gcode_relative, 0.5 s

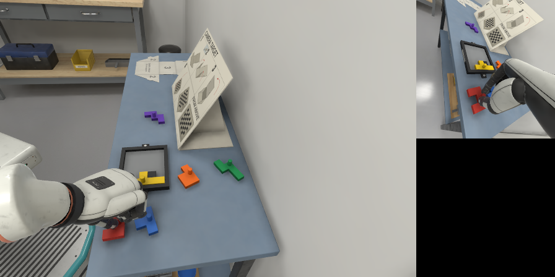R 624 52 843, -1 1 -100, 17 99 0, 0, tips 21 54 176, 23 82 177, 9 62 99, -14 57 88, -30 57 80. Base. Camera 887 -137 1352, -22 71 -67, 93 36 7

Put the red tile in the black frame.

G91 G1 X-7.4 Y12.4 Z45.1 A0.0 B-0.1 C-12.6 S0.4
M100 (middle) 0.1 0.7 -5.2
M100 (ring) -0.8 1.6 -5.9
M100 (little) -1.2 1.8 -4.2
